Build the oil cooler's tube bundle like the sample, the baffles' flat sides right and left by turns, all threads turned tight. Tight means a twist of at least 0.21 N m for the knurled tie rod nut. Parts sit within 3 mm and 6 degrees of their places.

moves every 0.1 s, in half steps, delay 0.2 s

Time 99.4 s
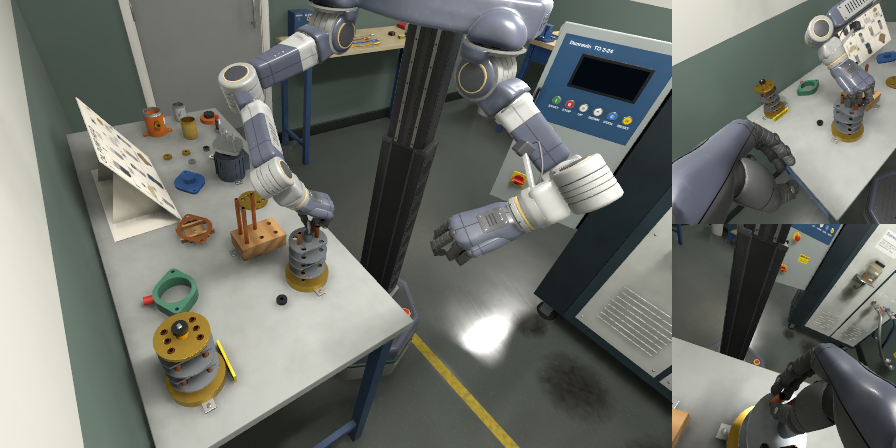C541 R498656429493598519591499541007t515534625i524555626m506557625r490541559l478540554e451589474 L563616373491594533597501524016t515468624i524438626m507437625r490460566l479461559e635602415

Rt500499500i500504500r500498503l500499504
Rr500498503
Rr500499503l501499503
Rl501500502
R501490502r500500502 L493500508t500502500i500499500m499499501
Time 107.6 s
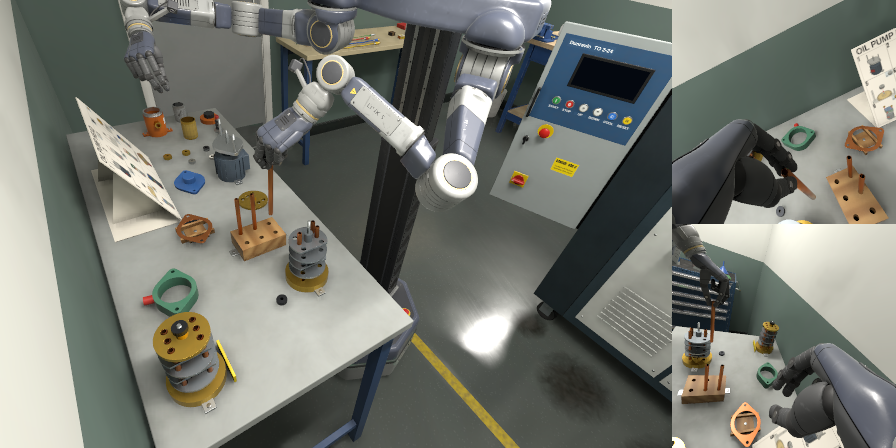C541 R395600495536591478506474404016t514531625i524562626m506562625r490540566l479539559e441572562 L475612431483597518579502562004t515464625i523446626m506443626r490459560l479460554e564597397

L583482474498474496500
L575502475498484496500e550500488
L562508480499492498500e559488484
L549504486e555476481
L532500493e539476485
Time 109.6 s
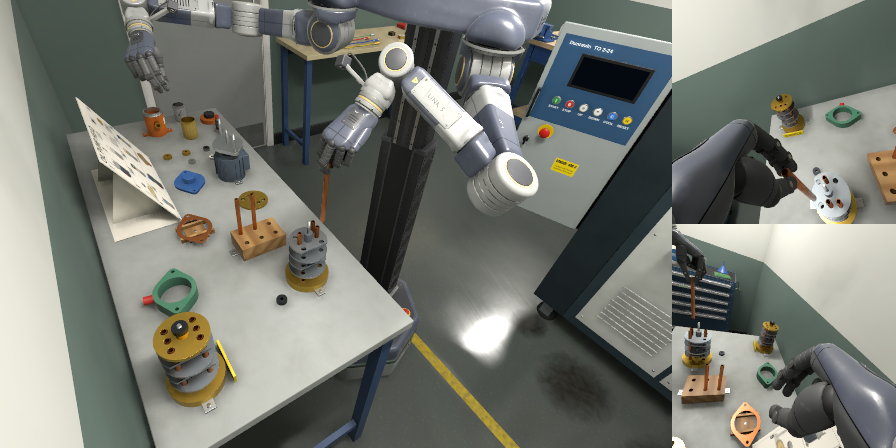C541 R395600495536591478506474404016t514531625i524562626m506562625r490540566l479539559e441572561 L505606421480597511559503581004t515464625i523446626m506443626r490459560l479460554e585591389

L503542501
L502546499502500499500
L502544499502500499500
L503540501502500499500e518516509
L503530501
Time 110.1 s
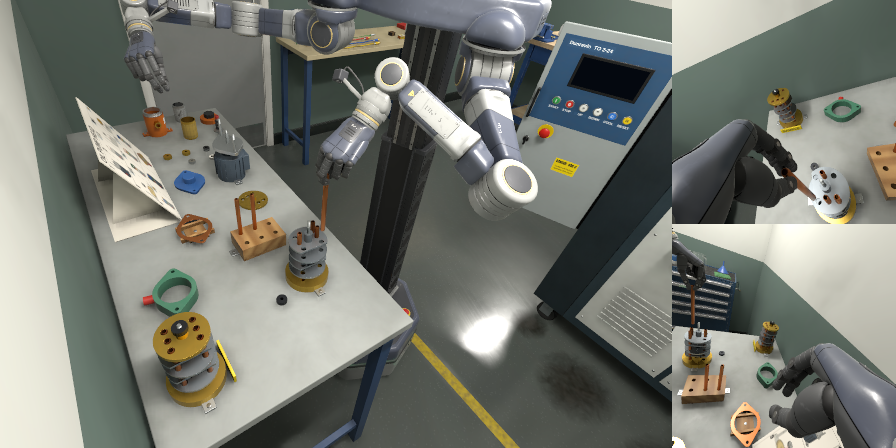C541 R395600495536591478506474404016t514531625i524562626m506562625r490540566l479539559e441572561 L505613421482598512559501581004t515464625i523446626m506443626r490459560l479460554e588596391

L503518501
hold
L503500501
hold
hold
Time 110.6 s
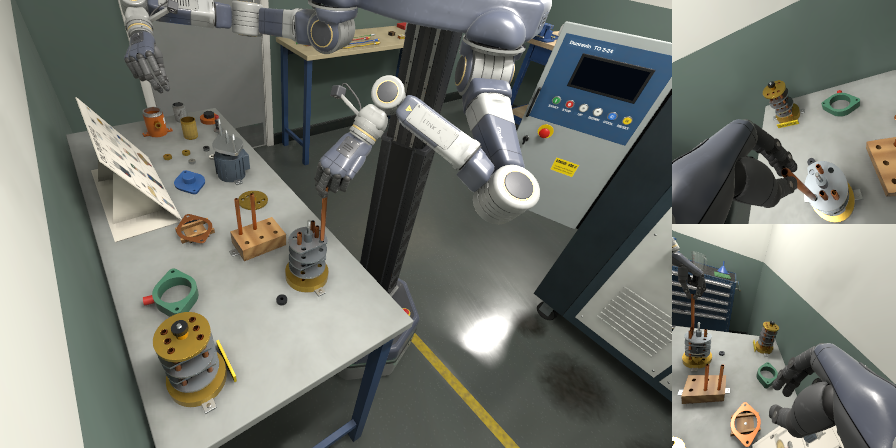C541 R395600495536591478506474404016t514531625i524562626m506562625r490540566l479539559e441572561 L505622421482598513559500581004t515464625i523446626m506443626r490459560l479460554e591599393

hold
L504500500
L504504498
L504504498
L504504498
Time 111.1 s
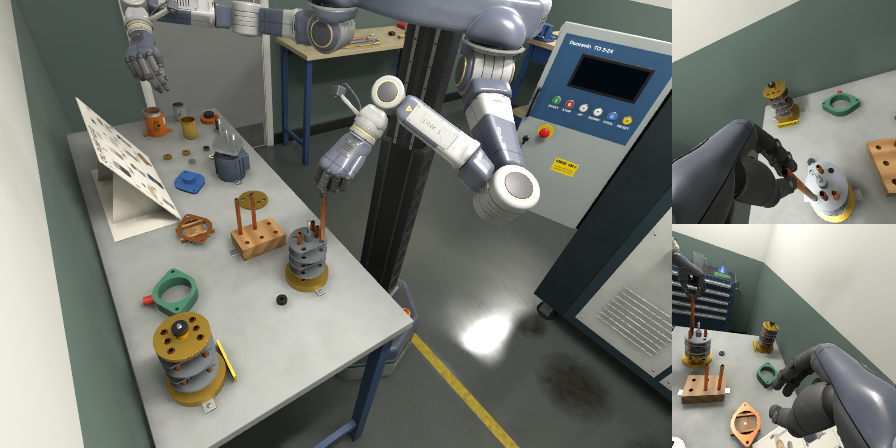C541 R395600495536591478506474404016t514531625i524562626m506562625r490540566l479539559e441572561 L505622421482598513559500581004t515464625i523446626m506443626r490459560l479460554e591599393

L504504500
L503506501
L503510501
L503514501
L504510500
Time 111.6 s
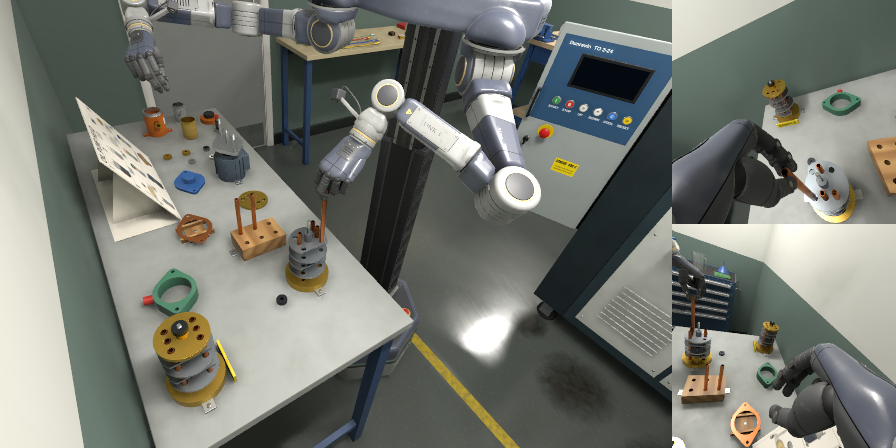C541 R395600495536591478506474404016t514531625i524562626m506562625r490540566l479539559e441572561 L505623420482598513559500581004t515464625i523446626m506443626r490459560l479460554e592600394

hold
hold
L503498501
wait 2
L503518501
L502538504
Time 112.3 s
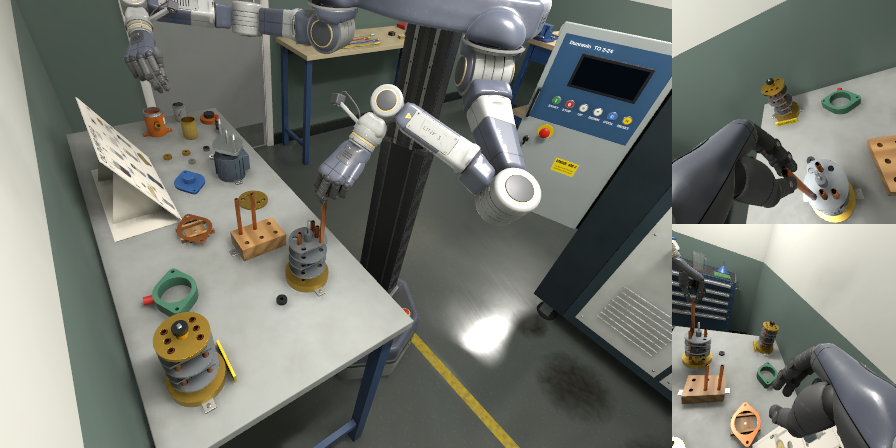C541 R395600495536591478506474404016t514531625i524562626m506562625r490540566l479539559e441572561 L505626420482598513559500581004t515464625i523446626m506443626r490459560l479460554e593601394

L502552504e517518512
L503562501e522518513
L504568500e524522517
L503570501e520522517
L503564501e517518516
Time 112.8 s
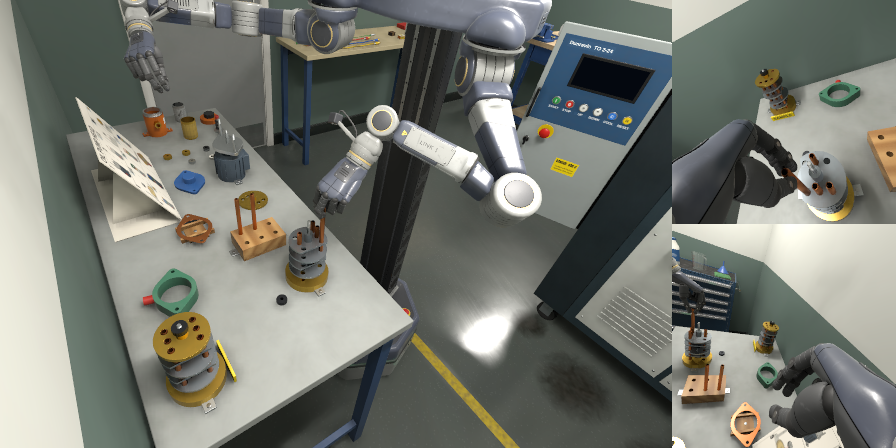C541 R395600495536591478506474404016t514531625i524562626m506562625r490540566l479539559e441572561 L505639421482598513559500581004t515464625i523446626m506443626r490459560l479460554e597605397

L503556501e514516515
L503544501e510512511
L503534501t500495498i500503499m500503499
L504518500t500498500i500501500m500501500
L504506500t500501500i500499500m500499500
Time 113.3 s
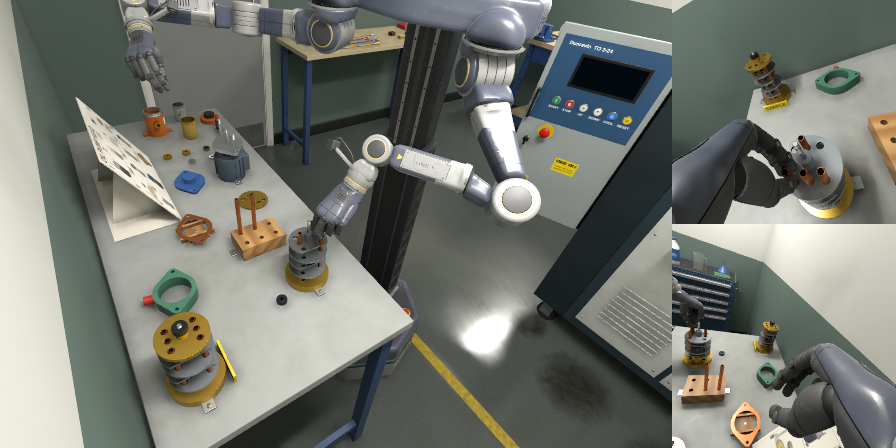C541 R395600495536591478506474404016t514531625i524562626m506562625r490540566l479539559e441572561 L505653421482598513559500581004t515464625i523446626m506443626r490459560l479460554e601610401

Lt500502500i500498500m500498500
L503500501t500503500i500496500m500496500
Lt500504500i500495500m500495500
Lt500504500i499493500r500500502l500500502
Lt501502499m500499499r500501504l500501504
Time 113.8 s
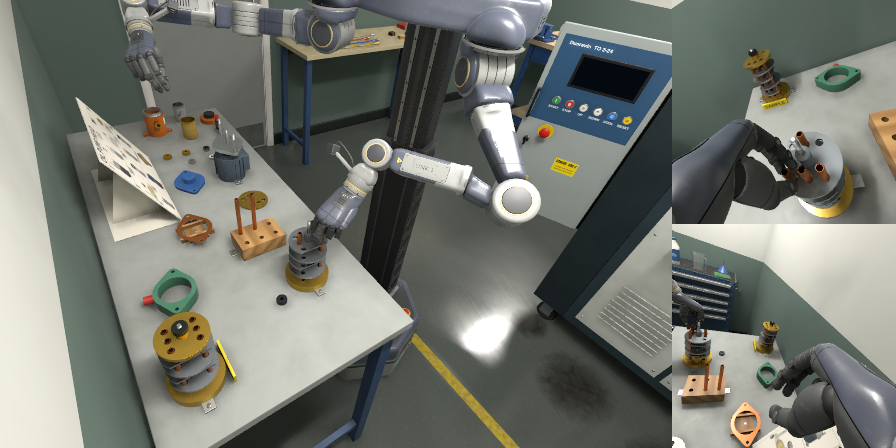C541 R395600495536591478506474404016t514531625i524562626m506562625r490540566l479539559e441572561 L505656421482598513559500581010t514467625i524443626m507440626r490459560l479460554e602611402

Li500497499r500501505l500501504
L504496500r500501503
L506476499r500500502l500500502
L505454497t500501500i500499500m500498500
L490440507500506500500l501500501e472482480
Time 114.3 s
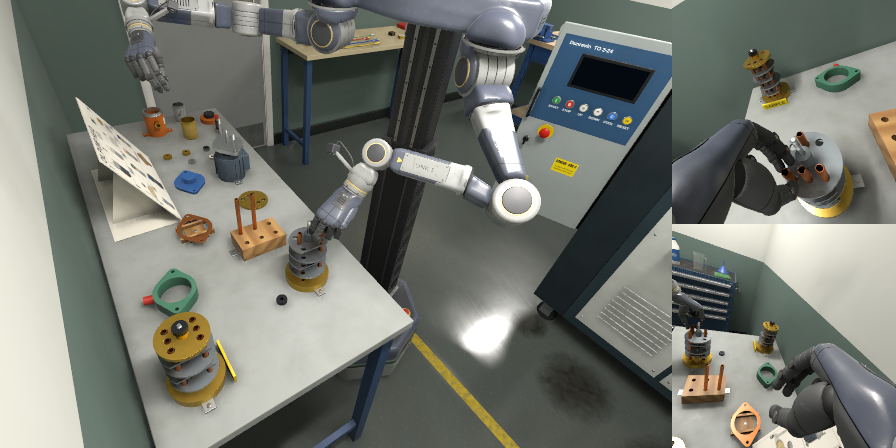C541 R395600495536591478506474404016t514531625i524562626m506562625r490540566l479539559e441572561 L505655421482598513559500581017t515469624i523437625m506438625r490460565l478461558e602611402

L471436522500510500500e445480476
L448444535501512502500e421484482
L431460546501516502500e408488491
L423480552501518502500e406492500
L422494555501516502500e410492508
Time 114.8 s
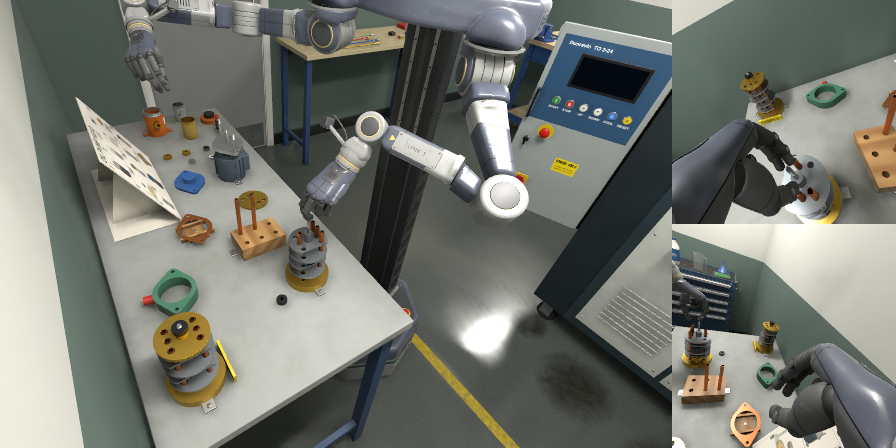C541 R395600495536591478506474404016t514531625i524562626m506562625r490540566l479539559e441572561 L497640426483597515565500576019t515470624i523437625m506436625r490460566l479461560e591607398

L424502554501516502500e415492514
L423506552502516504500e420490518
L423508552502516504500
L423510552501516502500
L425518551501514502500e431492533
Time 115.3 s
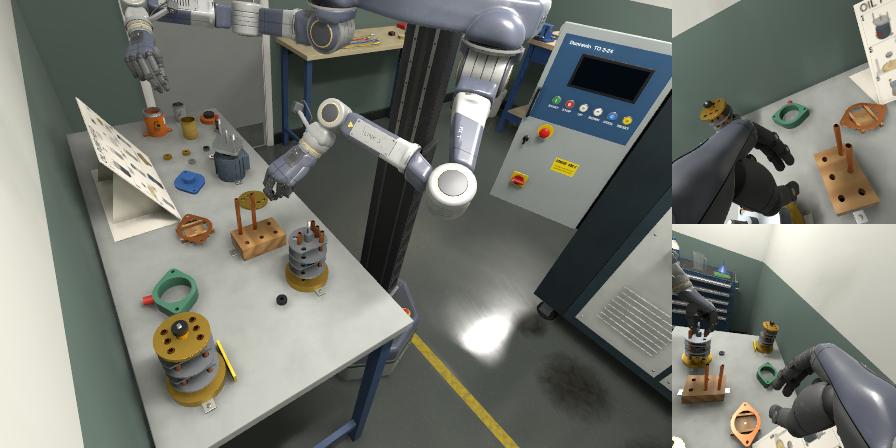C541 R395600495536591478506474404016t514531625i524562626m506562625r490540566l479539559e441572562 L474640441485597519576500565019t515470624i523437625m506436625r490460566l479461560e567604400

L435526549502512504500e442494532
L459534534501508502500
L481538516
L496524506
L503508501
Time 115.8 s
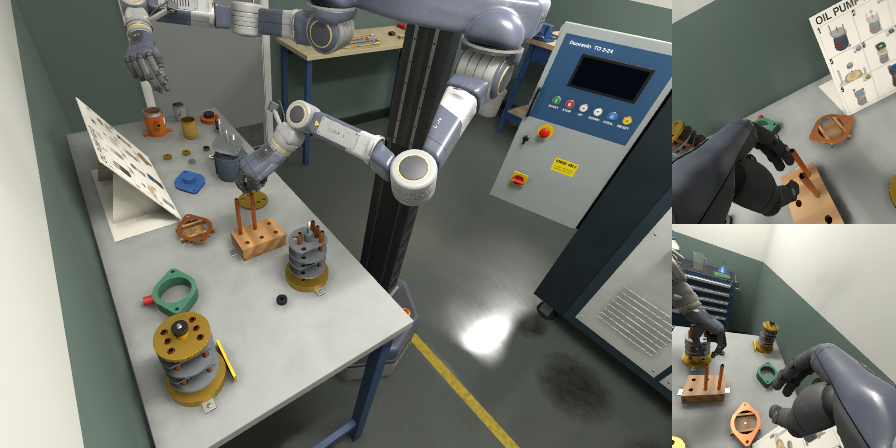C541 R395601495536591478506474404016t514531625i524562626m506562625r490540566l479539559e441572562 L457647453487597521583499556019t515470624i523437625m506436625r490460566l479461560e550603408

hold
hold
hold
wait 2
L503498501
hold
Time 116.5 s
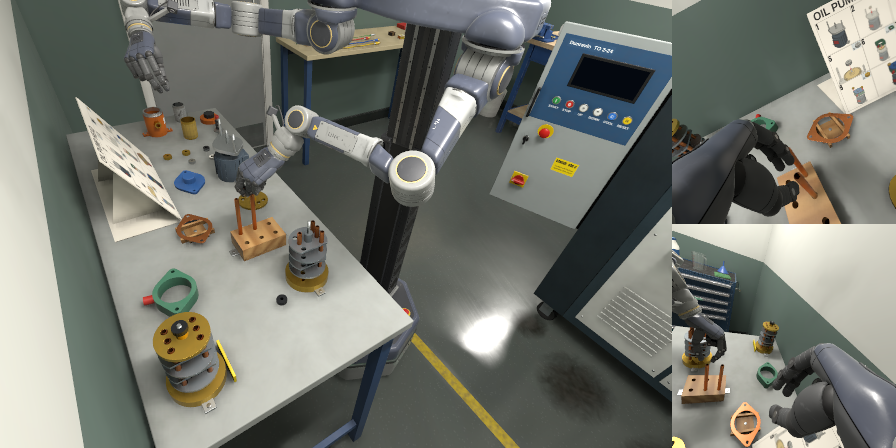C541 R395600495536591478506474404016t514531625i524562626m506562625r490540566l479539559e441572562 L457649453486597521583500556019t515470624i523437625m506436625r490460566l479461560e550604409

hold
L499514503499502503500
L496528504
L497532508
L499528507
L502516504
hold
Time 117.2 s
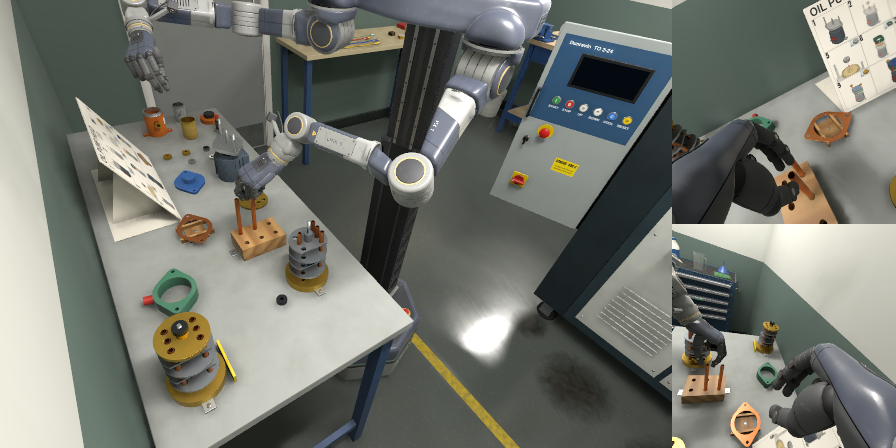C541 R395600495536591478506474404016t514531625i524562626m506562625r490540566l479539559e441572562 L456654454486597521583500555019t515470624i523437625m506436625r490460566l479461560e550606411

hold
L503498501t500496500i500503500m500503500
Lt500495500i500504500m500504500
Li500504500m500504500
Lt500496500i500504500m500504500
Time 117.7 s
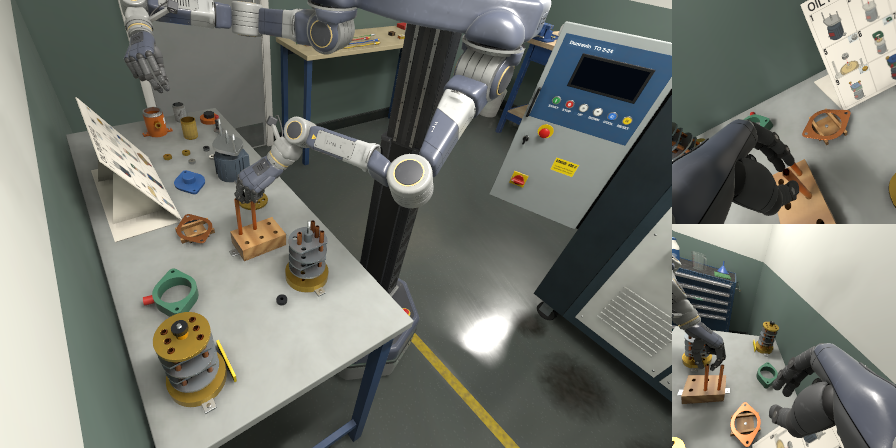C541 R395600495536591478506474404016t514531625i524562626m506562625r490540566l479539559e441572562 L456656455486597521583501555015t515468624i523438625m506437625r490460566l479461560e550607412

Lt500496500i500504500m500504500
Lt500496500i500504500m500504500
Lt500501500i500505500m499500500
Lt500496498i500501499m500501499
Lt500493498m500502499r500499498l500500498
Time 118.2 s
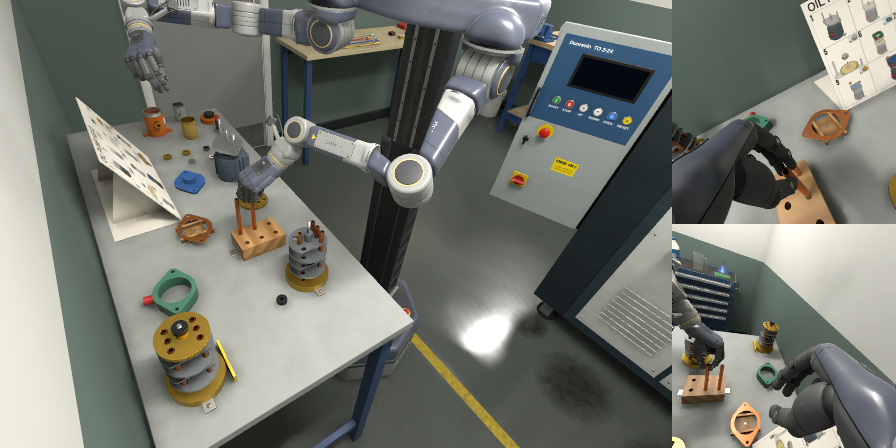C541 R395600495536591478506474404016t514531625i524562626m506562625r490540566l479539559e441572562 L456656455485597521583501555006t515464625i524443626m507443625r490460566l479461560e550607412

Lt501494498m500501499r500500497
Lt501496499i499502499m500502499r500500497l500500497
Lr500500497
Lr500499498l500499498
L503494501
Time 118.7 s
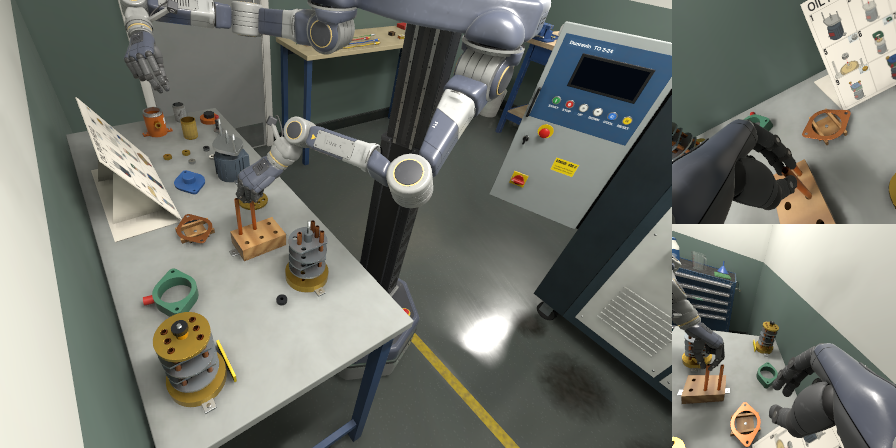C541 R395600495536591478506474404016t514531625i524562626m506562625r490540566l479539559e441572562 L456656454486597521583501555005t515463624i524443625m506442625r490460562l479461557e550607412

L503476501e492484493
L504454500
L505442497
L507436496
L515432490t501496499m500503499r500500499l501500499e497472481
L522430482e505470475
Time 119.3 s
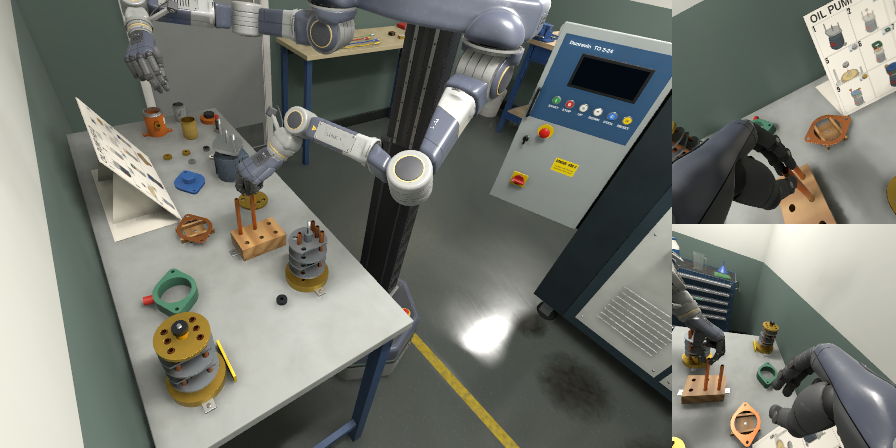C541 R395600495536591478506474404016t514531625i524562626m506562625r490540566l479539559e441572562 L456648454485597521583501556005t515463624i523443625m506442625r490459561l478460555e549604410

L531430473t500495499r500499499e515472472
L538430465498500501500r500499499l500500499e523476470
L547430456e532474466
L553430451497500499500e539472462
L555432450e543474465
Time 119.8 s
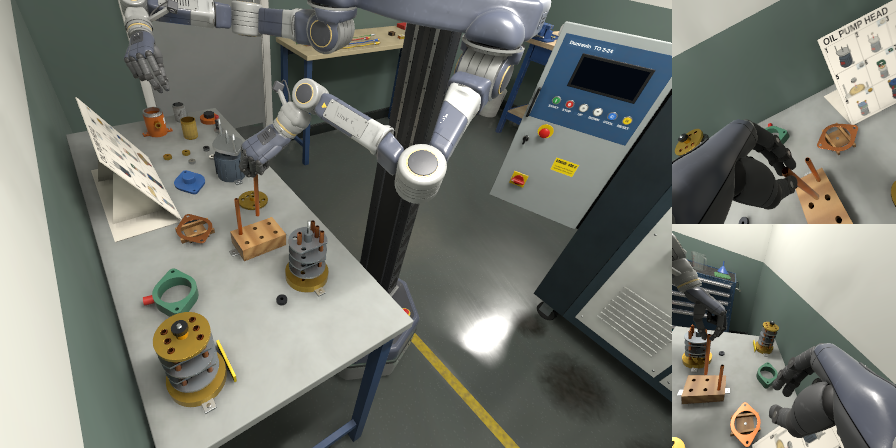C541 R395600495536591478506474404016t514531625i524562626m506562625r490540566l479539559e441572562 L462629448485597520583501556005t515463624i523443625m507443625r490458560l479460554e552597403

L553432451e544474467
L553430451498500501500e544474471
L553436451497500499500e546474472
L551460454e548488480
L546486459e552504487
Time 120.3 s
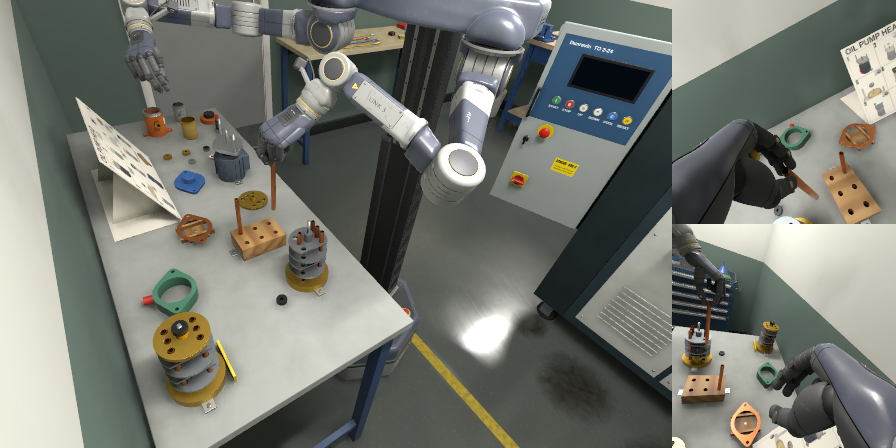C541 R395600495536591478506474404016t514531625i524562626m506562625r490540566l479539559e441572562 L474613436485597519583502556005t515463624i523443625m507442625r490458559l479460554e564590394

L538498465498500501500e547506492
L531498473
L522500482
L513500491
L507498496499500498500
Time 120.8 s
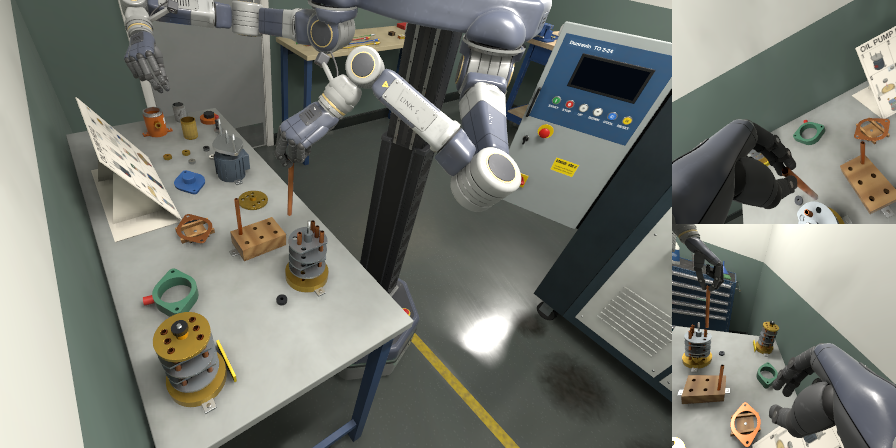C541 R395600495536591478506474404016t514531625i524562626m506562625r490540566l479539559e441572562 L487606423485597517583503556005t515463624i523443625m507442625r490458559l479460554e577589390

hold
hold
hold
L503514501
L503530501499500498500
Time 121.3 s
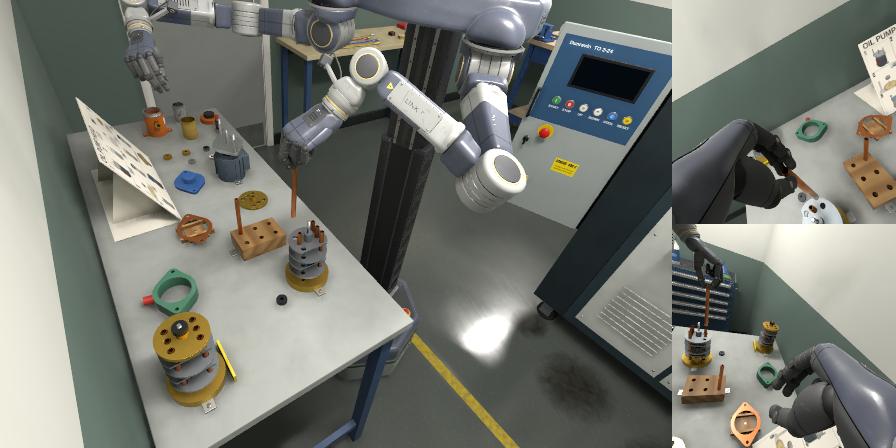C541 R395600495536591478506474404016t514531625i524562626m506562625r490540566l479539559e441572562 L488606422486598517583503556005t515463624i523443625m507442625r490458559l479460554e579590390

L504542503
L504546503499500498500
L504546503e510518506
L503542501499500498500
L503530501
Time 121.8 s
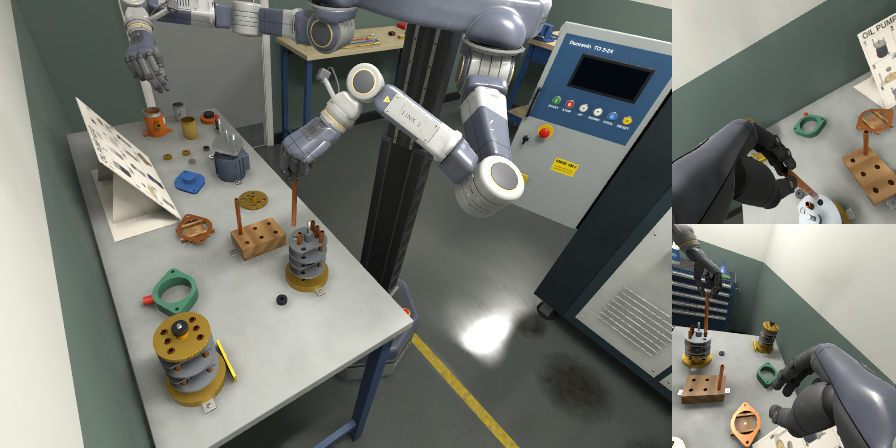C541 R395600495536591478506474404016t514531625i524562626m506562625r490540566l479539559e441572562 L488614422487598516583502556005t515463624i523443625m507442625r490458559l479460554e581594392

L503516501
L503506501
hold
hold
hold
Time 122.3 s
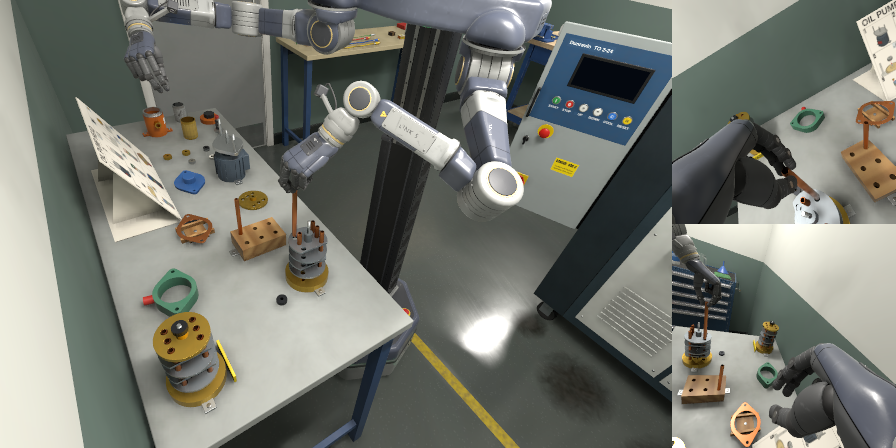C541 R395600495536591478506474404016t514531625i524562626m506562625r490540566l479539559e441572562 L488622422488598516583501555005t515463624i523443625m507442625r490458559l479460554e582597393

L504500500
hold
hold
hold
hold
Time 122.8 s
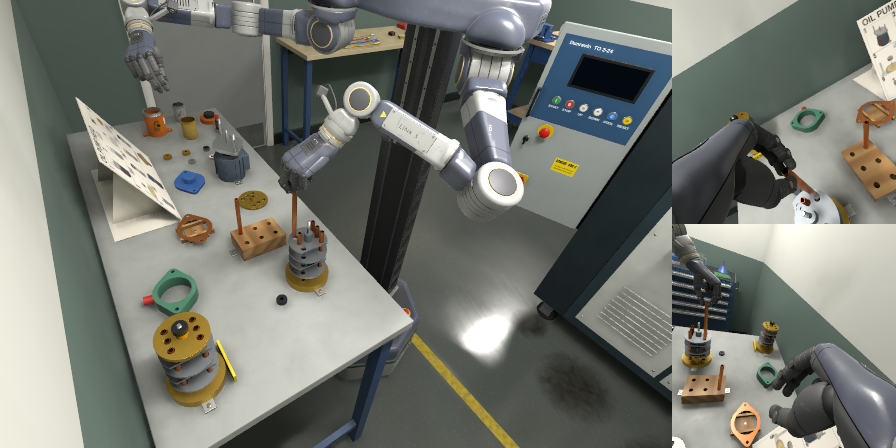C541 R395600495536591478506474404016t514531625i524562626m506562625r490540566l479539559e441572562 L488622422488598516583501556005t515463624i523443625m507442625r490458559l479460554e583598393

L504500500
L505502497
hold
L504502498
L504506500
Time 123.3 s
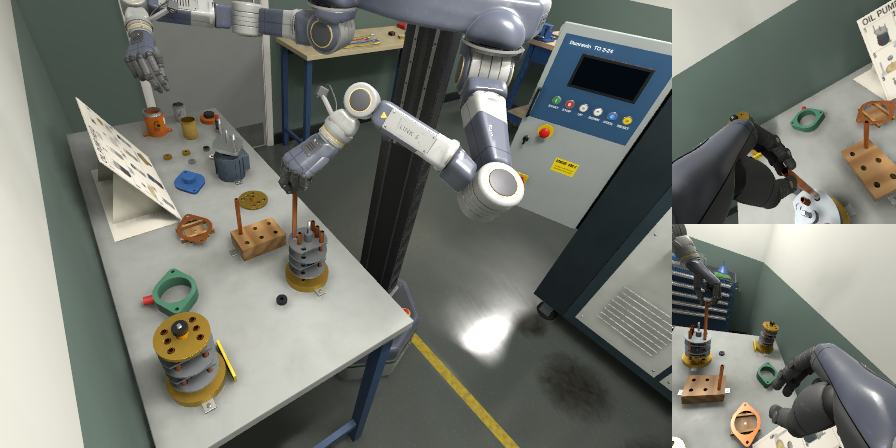C541 R395600495536591478506474404016t514531625i524562626m506562625r490540566l479539559e441572562 L488622422488598516583501555005t515463624i523443625m507442625r490458559l479460554e583598393

L504512500
L504514500t501495498i500502500
L504508500
L503502501
hold
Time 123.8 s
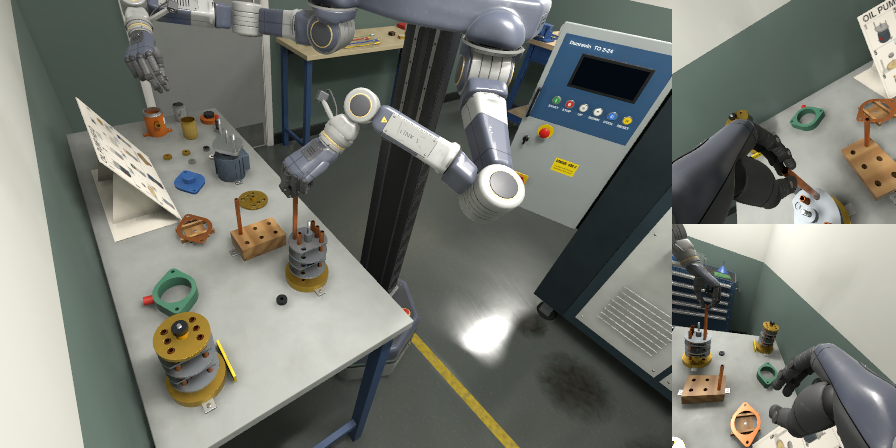C541 R395600495536591478506474404016t514531625i524562626m506562625r490540566l479539559e441572562 L489625422488598516583501555005t515463624i524443625m507442625r490458559l479460554e584599393

hold
L504516503
L503538505
L503554505e513524513
L504562503e517526516
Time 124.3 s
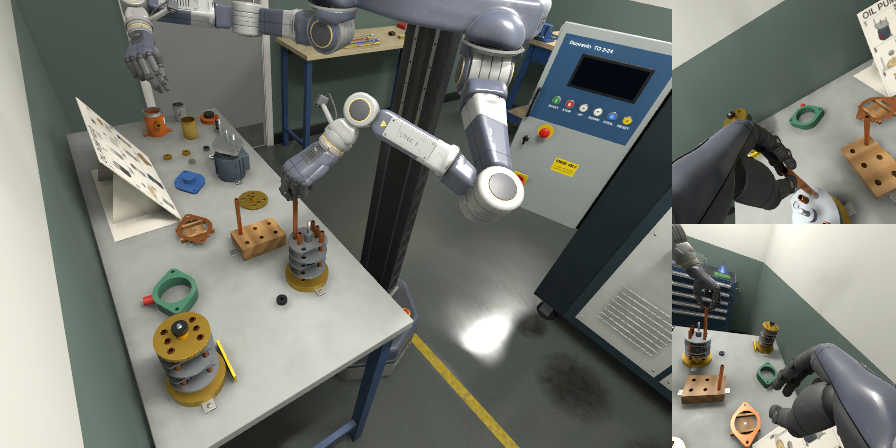C541 R395600495536591478506474404016t514531625i524562626m506562625r490540566l479539559e441572562 L488628422488598516583501555005t516463624i524443625m507442625r490458559l479460554e585601394

L504568500e518528518
L503570501e516528519
L503564501
L503556501
L502544499
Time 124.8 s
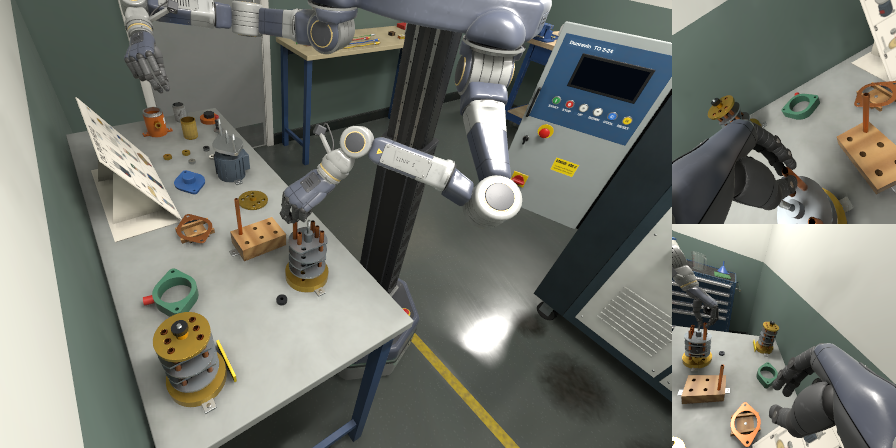C541 R395600495536591478506474404016t514531625i524562626m506562625r490540566l479539559e441572562 L488646423488598516583501555005t516463624i524443625m507442625r490458559l479460554e589608399

L503532501t501497499
L504518500t500499500i500501500m500501500
L504506500t500501500i500499500m500499500
L503500501t500502500i500498500m500497500
Lt500503500i500496500m500496500
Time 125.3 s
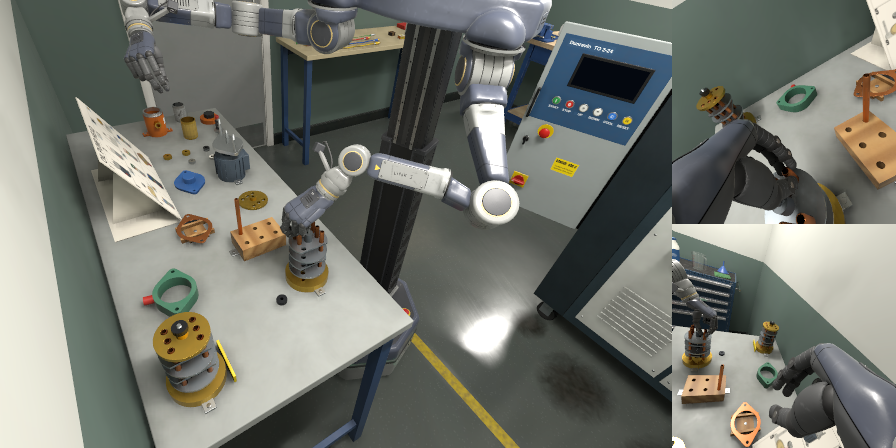C541 R395600495536591478506474404016t514531625i524562626m506562625r490540566l479539559e441572562 L488656422488598516583501555006t516464624i524443626m507442625r490458559l479460554e592613403

Lt500503500
Li500497500r500500502l500500502
Lt500502500m500499500r500500503
Lr500500503
Ll500500502
